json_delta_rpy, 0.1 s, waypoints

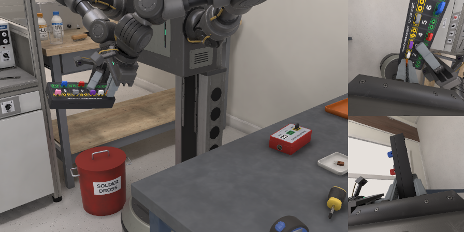R 532 232 138, 74 62 -28, 9 -50 -86, 35. L 491 277 144, 9 -51 -86, -22 -85 48, 4. Camera 1002 1187 505, -58 -71 -39, -77 63 0

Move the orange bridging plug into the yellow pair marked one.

{"right": {"position": {"x": -0.5, "y": 1.7, "z": 4.3}, "rotation": {"roll": 1.1, "pitch": 0.1, "yaw": 0.0}, "grip": 0.00}, "left": {"position": {"x": 0.0, "y": 0.3, "z": 1.3}, "rotation": {"roll": 0.0, "pitch": 0.1, "yaw": -0.1}, "grip": 0.00}}
